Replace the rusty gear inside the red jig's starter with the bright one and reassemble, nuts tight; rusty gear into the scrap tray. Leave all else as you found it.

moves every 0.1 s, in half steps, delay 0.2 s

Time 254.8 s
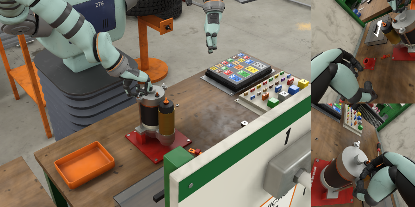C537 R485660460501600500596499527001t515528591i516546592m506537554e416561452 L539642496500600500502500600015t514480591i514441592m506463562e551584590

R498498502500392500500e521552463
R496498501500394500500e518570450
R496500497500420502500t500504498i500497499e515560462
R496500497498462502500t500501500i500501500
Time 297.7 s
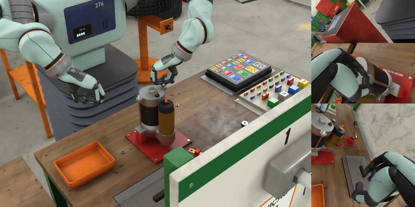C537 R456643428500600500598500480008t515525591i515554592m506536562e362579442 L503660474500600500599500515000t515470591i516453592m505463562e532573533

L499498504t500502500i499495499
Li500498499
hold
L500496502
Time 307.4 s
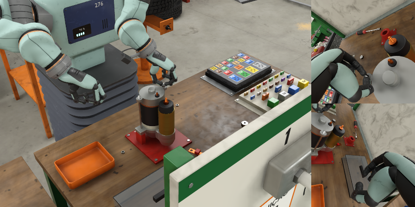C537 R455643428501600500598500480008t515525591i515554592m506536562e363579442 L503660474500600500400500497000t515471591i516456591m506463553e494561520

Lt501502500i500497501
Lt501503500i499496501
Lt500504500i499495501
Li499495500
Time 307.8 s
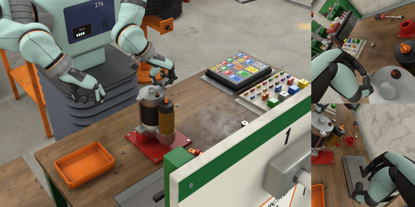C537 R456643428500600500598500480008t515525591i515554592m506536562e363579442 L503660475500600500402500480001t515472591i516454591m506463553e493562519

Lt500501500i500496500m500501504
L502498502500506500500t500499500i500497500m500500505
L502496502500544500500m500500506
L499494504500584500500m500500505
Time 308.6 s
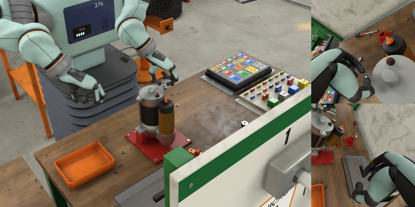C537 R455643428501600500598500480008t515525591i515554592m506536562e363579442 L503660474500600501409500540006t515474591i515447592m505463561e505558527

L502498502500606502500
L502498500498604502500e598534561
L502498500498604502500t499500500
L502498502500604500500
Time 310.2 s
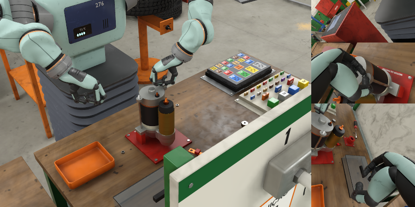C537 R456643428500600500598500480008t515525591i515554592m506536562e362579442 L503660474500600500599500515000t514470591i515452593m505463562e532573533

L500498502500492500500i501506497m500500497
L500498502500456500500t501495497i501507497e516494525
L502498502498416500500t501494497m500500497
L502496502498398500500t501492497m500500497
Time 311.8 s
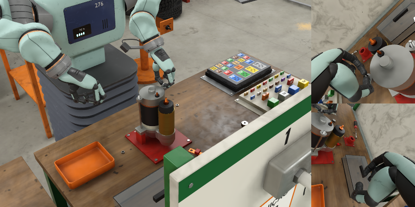C537 R456643428500600500598500480008t515525591i515554592m506536562e363579442 L503660474500600500416500554001t515471591i517454592m505462552e502557526

L499498504498402500500t501493497i500505497
L499498504498440502500t500498499i500502499
L499498504500478500500t500501500i500499500
Lt500502500i500499500
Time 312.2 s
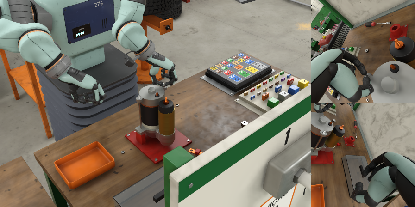C537 R455643428500600500598500480008t515525591i515554592m506536562e363578441 L503660474500600500401500484001t515471591i517454592m505462552e491561519

L500498502500500500500t500503500i500497500
Lt500503500i500497500
Li499495500m500501504
Lt500500499m500501505
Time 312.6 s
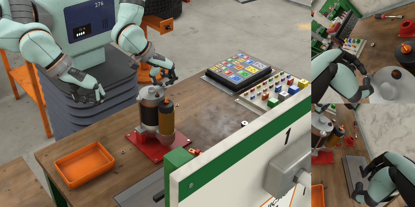C537 R456643428500600500598500480008t515525591i515554592m506536562e363578442 L503660474500600500402500479004t515473591i517452592m505462552e490561518

Lt500499500i498497500
Lm500500505
L499498504500508500500m500500505
L499496504500544500500
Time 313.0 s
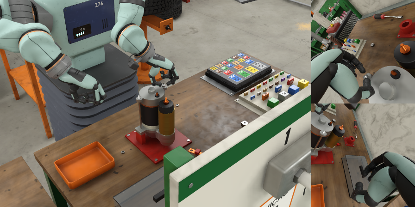C537 R456643428500600500598500480008t515525591i515554592m506536562e363578442 L503660474500600500402500480006t515474591i516448592m505463557e490561518

L500494502500582500500m500500503e541478530
L499496504500600500500
L501498504500604502500
L499498504500606502500e617508547
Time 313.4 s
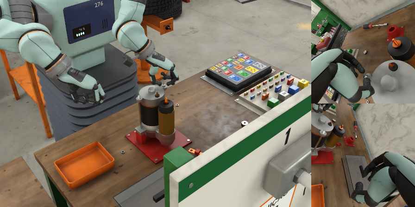C537 R455643428501600500598500480008t515525591i515554592m506536562e363579442 L503660474500600501402500521006t515474591i515447592m505463562e498558524

L500498502498606502500e643532554
L504498501498604502500
L504496501498604500500
L502496502498604500500
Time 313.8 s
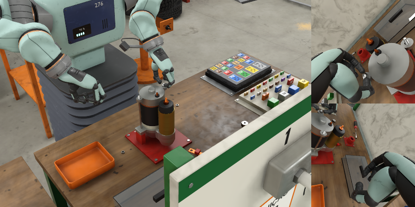C537 R456643428501600500598500480008t515525591i515554592m506536562e363579442 L503660474500600501447499585006t515474591i515447592m505463562e524562536

L500498502500604500500e521502528
L500498498500604502500
L501496496498604502500e448476466
L500494498498604500500e467500459
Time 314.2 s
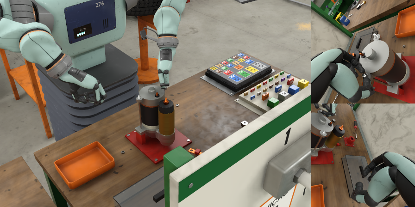C537 R456643428500600500598500480008t515525591i515554592m506536562e362579442 L503660475500600501523499597006t515474591i515447592m505463562e529562541

L500498502502606500500e505530464
L501500504502606500500e536556472
L503500507502596500500t500498500i500503500e543568476
L503500505502560500500t500495500i501505500
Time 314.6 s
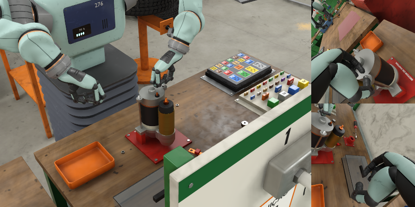C537 R455643428501600500598499480008t515525591i515554592m506536562e363579442 L502660474500600500586500551006t515474591i515447592m505463562e528567535

L499498504500524500500e514524492
Li500501500
Lt500497499
Lt500500499i500502499
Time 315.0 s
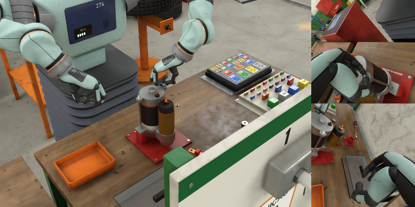C537 R456643428500600500598500480008t515525591i515554592m506536562e362579442 L503660474500600500599500515000t515470591i516451592m505463562e532573533

L500498502t501497497i501505497m500500498
Lt501494496i501508496m500500497
L500496502500492500500
L500496502500456500500t501493496i501508496m500500497e516494525
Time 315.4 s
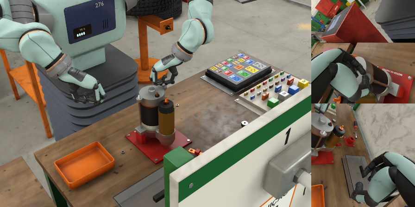C537 R456643428500600500598500480008t515525591i515554592m506536562e362579442 L503660474500600500599500515000t515470591i516452591m505463561e532573533

L500496502500416500500t501492496m500500497
L502496502500398500500
L502496502500394500500m500500497
L500496502498394500500
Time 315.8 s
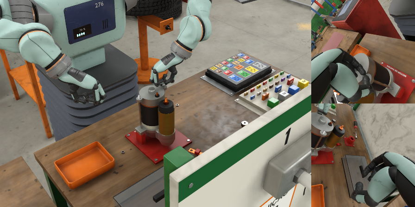C537 R456643428500600500598500480008t515525591i515554592m506536562e362579442 L503660474500600500584500555000t515471591i515452592m505463558e533568539

L502496502500394500500
L502496502500396500500m500500498
L502498502500396500500
L502496502500394500500e436482463
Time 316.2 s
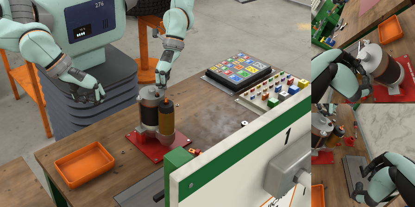C537 R456643428500600500598500480008t515525591i515554592m506536562e362579442 L503660474500600500519500598000t515471591i515452592m505463555e522558539

L502496502500394498500m500499498e453500460
L503498505500394498500t501491495i501506497e459510458
L501500504500394500500
L501500504500396500500e414506451
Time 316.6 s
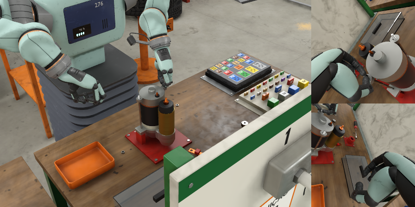C537 R455643428501600500598500480008t515525591i515554592m506536562e363579441 L503660474500600500443500582000t515471591i516455590m505463553e511557531

L499500504500396500500
L499500504500394500500i501505498
L499500504500402500500t501494497i501504498
L498500502500440500500t500499500i500501500
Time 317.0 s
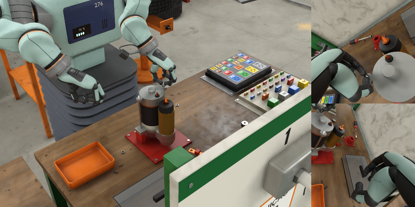C537 R455643428500600500598500480008t515525591i515554592m506536562e363579441 L503660474500600500401500517000t515469590i516456590m505462552e493559522

L500502502500480502500t501502501i500499500
L500502502t501504501i500498500
L500500502500500500500t501504501i500497500
Lt500504501i499497500
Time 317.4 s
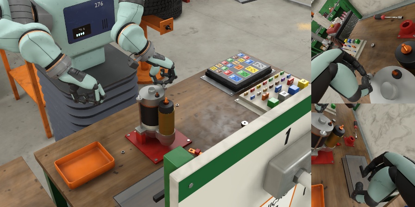C537 R456643428500600500598500480008t515525591i515554592m506536562e363579441 L503660475500600500402500479000t515470590i516455590m505462552e490561519

Lt500505501i499497500
Li499496500m500500501
L500498502t500501500i500496501m500501505
Lt500499499m500502506
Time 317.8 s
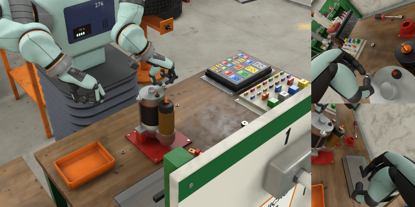C537 R456643428500600500598500480008t515525591i515554592m506536562e363579442 L503660475500600500402500479005t515475591i515452590m505462552e490561519

L502498502500508500500t500498499i500498501m500501506
L500496502500544500500m500500505
L500496502500582500500m500500504
L499496504500602502500m500500503e560478536
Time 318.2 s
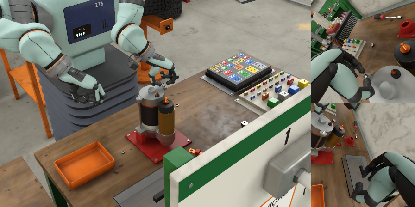C537 R456643428500600500598500480008t515525591i515554592m506536562e363579442 L503660474500600500401500486006t515475590i515448591m505464559e491560520

L499498504500606502500
L499498504500604502500e622512546
L502498502500604502500
L504498501498604502500
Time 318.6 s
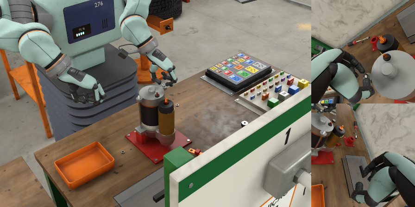C537 R455643428501600500598499480008t515525591i515554592m506536562e363579442 L503660474500600501418500558006t515474590i515448591m505464562e509557529

L502498500498606500500
L502498502498606500500
L502496502500604502500e525502529
L500496500500604502500
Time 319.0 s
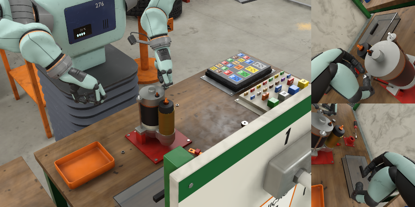C537 R456643428500600500598500480008t515525591i515554592m506536562e362579442 L503660474501600501484499599006t515474590i515448591m505464562e531564541

L500496498498604502500e457480469
L500496498498604502500
L500498502502606500500e503530464
L499500504502606500500e534556472
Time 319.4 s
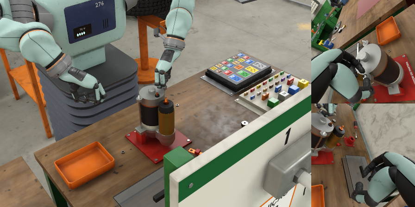C537 R455643428501600500598500480008t515525591i515554592m506536562e363579442 L503660474500600499559500581006t515474590i515448591m505464562e525561537

L503500507502596500500t500498500i500502500e543566476
L503498505500560500500t500495500i500504500e530548483
L499498504500524500500i500505500
L495498505i500505500
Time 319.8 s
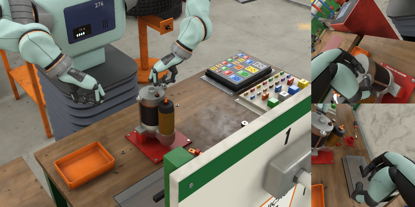C537 R456643428500600500598500480008t515525591i515554592m506536562e363579442 L503660474500600500598500520005t515473590i515448591m505464562e531572533

Lt500498500i500499500
Lt500500499i500501499
Lt501497498i501503498m500500499
Lt500494496i501507497m500500497
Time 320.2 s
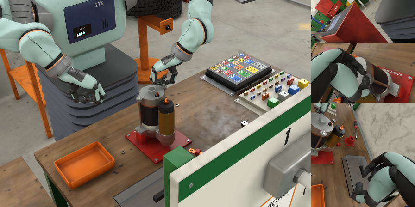C537 R455643428501600500598500480008t515525591i515554592m506536562e362579442 L503660474500600500599500515001t515471591i515451592m505464562e532573532

L500496502500492500500e509506506
L500496502500456500500t500495498i501505498m500500497e521498528
L502496502498416500500t500497499i500503499m500500497
L502496502498398500500t501496498
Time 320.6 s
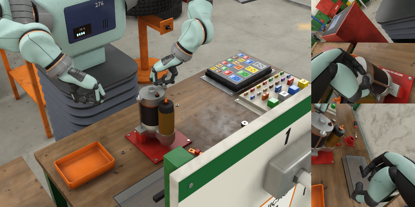C537 R456643428500600500598500480008t515525591i515554592m506536562e362579442 L502660474500600500598500522000t515471590i515452591m505464560e534572535

L502496502500394500500i501504498m500500497
L500496502500394500500t501495497i501505497
L500496502500394500500i501506496m500500497
L501498504500394500500t501493496i501506496
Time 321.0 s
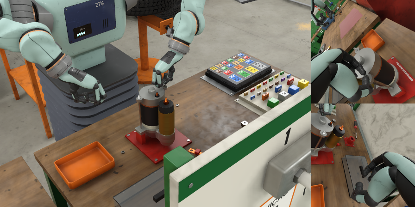C537 R456643428500600500598500480008t515525591i515554592m506536562e363579442 L503660474500600500556500583000t515471590i515452592m506464556e529563541

L502498502500394500500t501492496i501505497
L502496502500394498500m500499499e430482462
L502496502500398498500i501506498m500499499e452500462
L501500504500436498500t501492497
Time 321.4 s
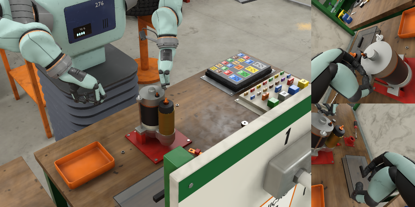C537 R456643428500600500598500480008t515525591i515554592m506536562e363579442 L503660474499600500480500598000t515471590i516455590m506464554e515556535

L499500504500478498500t501493497
Li501506497
hold
L501498504500500500500
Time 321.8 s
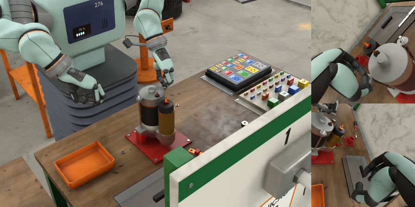C537 R455643428500600500598500480008t515525591i515554592m506536562e363579441 L503660474500600500444501583000t514469590i516455591m506463553e511556532

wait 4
Lt501496498i501504497
Lt500499500i500501500
Lt500501500i500499500
Lt500502500i500498500
Lt500503500i500497500
Lt500504500i500497500
Li499495500m500501503
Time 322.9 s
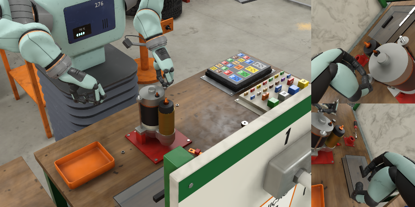C537 R456643428500600500598500480008t515525591i515554592m506536562e363579442 L503660474500600500444500583000t515470590i516454591m506463553e510556532

L500496502m500500505
Lt500501501i499497501m500500505
Lm500500505
Lm500500505
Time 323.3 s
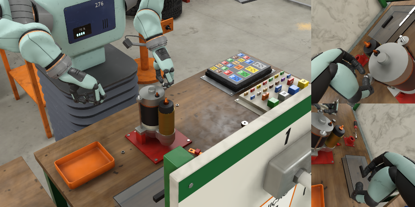C537 R456643428500600500598500480008t515525591i515554592m506536562e363579442 L503660474500600500444500583004t515473590i515449591m506463556e510556532

L500494502e510504502
L500490502e515504505
L501484504e514500511
L501478504e513496515
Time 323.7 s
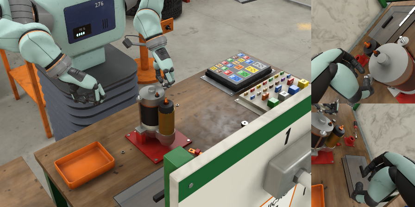C537 R456643428500600500598500480008t515525591i515554592m506536562e363579442 L503659474500600500444500583005t515473591i515448592m506463562e512556533

L499474504e513494517
L499476504e511494516
L501480504e514498513
L501486504e513502509
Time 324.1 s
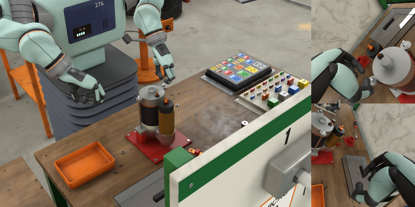C537 R456643428500600500598500480008t515525591i515554592m506536562e363579442 L503654474500600500444501583005t515473591i515448592m506463562e514555536

L502492502
hold
hold
hold
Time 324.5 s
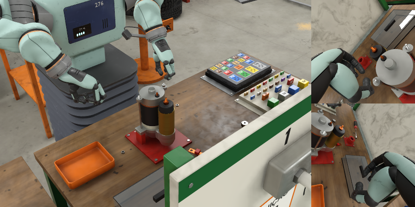C537 R456643428500600500598500480008t515525591i515554592m506536562e363579442 L503653474500600500444500583005t515473591i515448592m506463562e516555538

L499498504500510500500
L499498504500522500500
L501500504500538502500
L501504504500554502500
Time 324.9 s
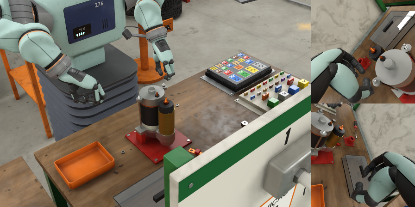C537 R455643428501600500598500480008t515525591i515554592m506536562e363579442 L503653474501600500450500587005t515473591i515448592m506463562e518555539

L502504502500568500500
L500504502500578500500e536516523
L497504504500582502500
L497506504500582502500
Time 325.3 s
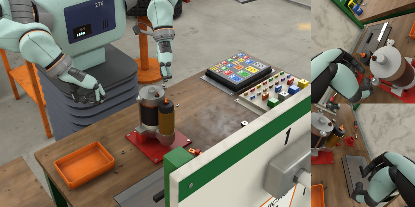C537 R456643428500600500598500480008t515525591i515554592m506536562e363579442 L503654474500600500497500600005t515473591i515448592m506463562e529560545

L496502499498582500500e436474459
L496502499498580500500e464498463
L497510506502570500500
L501514506502556500500e519530477
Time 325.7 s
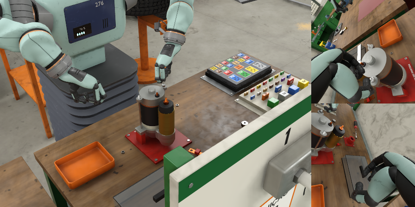C537 R455643428501600500598500480008t515525591i515554592m506536562e363579442 L502656474500600499556501583005t515473591i515448592m506463562e521557539

L501514504500538502500e527530487
L501514504500520502500e522524490
L497508504500508500500e514518492
L498502502t500497500i500503500e511510498
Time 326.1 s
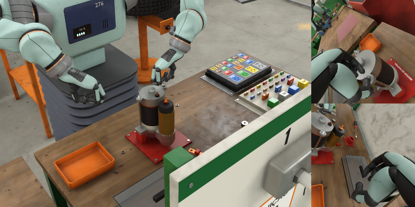C537 R456643428500600500598500480008t515525591i515554592m506536562e363579442 L503659474499600500578500562005t515473591i515448592m506463562e525562536

Lt500495500i501505500
L500498502i501505500
Lt500496500i501505500
Lt500502499i501505499
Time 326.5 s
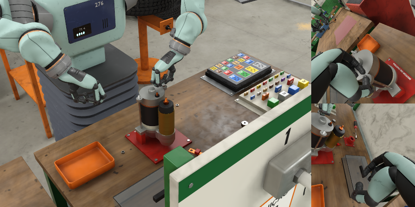C537 R455643428501600500598500480008t515525591i515554592m506536562e363578442 L503660474500600500579500561000t515471591i516452592m506463562e526563536

Lt500499498i500503498
Lt501496496i501506496m500500498
Lt501492496i501507495m500500497
L501498504500494500500
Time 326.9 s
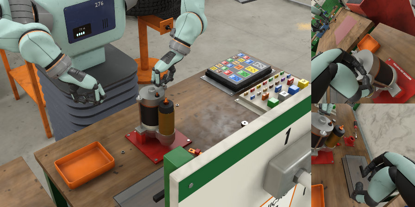C537 R455643428500600500598500480008t515525591i515554592m506536562e363579442 L502660474500600500579500562001t515471590i516453592m506463562e526563536

L501496504500458500500i502508495m500500497
L502496502498420500500m500500497
L501498504500402500500i501508495
L501498504500398500500t501492496m500500497
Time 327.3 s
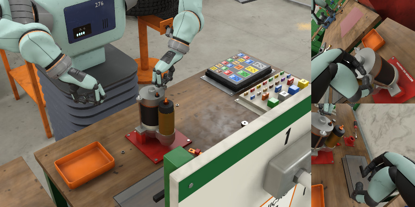C537 R456643428500600500598500480008t515525591i515554592m506536562e363578442 L503660473500600500556500583000t515471590i518453592m506463558e527561539

L501498504500398500500e514514501
L503498505500398500500
L501498504500400500500m500500498e447486455
L501498504500400500500
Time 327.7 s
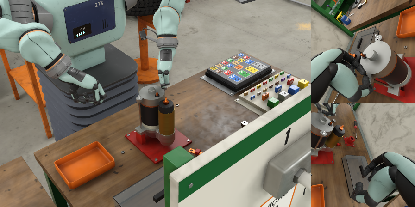C537 R455643428500600500598500480008t515525591i515554592m506536562e363579442 L503660474500600500483500599000t515471590i515452592m506463555e528562539

L501498504500398500500e397476442
L501498506498398500500
L501498506498398500500
L501498504500398500500
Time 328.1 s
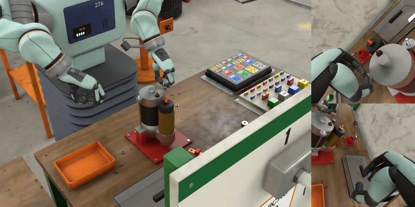C537 R455643428500600500598500480008t515525591i515554592m506536562e363579442 L503660474500600500420500560001t516471590i515453592m506463554e508558528

L501498504500398500500
L499498504500406500500t499493497i501506497m500499499
L500498502500442500500t500498499i500500501m500500499
L500498502500480500500t500501500i499497501m500500501
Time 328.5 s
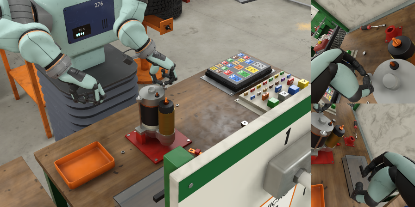C537 R455643428500600500598500480008t515525591i515554592m506536562e363579442 L503660475500600500401500489000t515471591i516455590m506463553e492560520

Lt501502500i499496501m500501501
Lt501503500i499496501
Lt500503500i499494501m500500501
Lt500501500m500500504
